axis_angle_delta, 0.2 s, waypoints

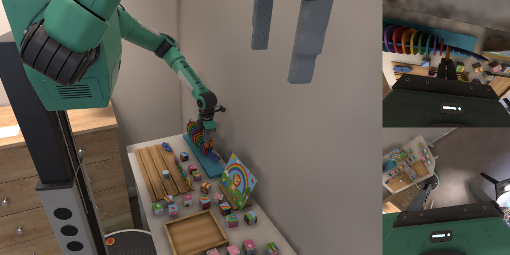R 420 -551 800, 0 0 -100, 0 -100 0, 110. L 471 244 151, 0 0 -100, 25 -97 0, 5. Base. Camera 292 -847 889, 8 85 -52, 99 -11 -2

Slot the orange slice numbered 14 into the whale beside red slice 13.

right position: 0.0 0.0 0.0
left position: 0.0 0.0 -1.8; rotation: -0.23 -0.97 -0.02 0.1; gripper: 0.0
base: 0.0 0.0 0.0
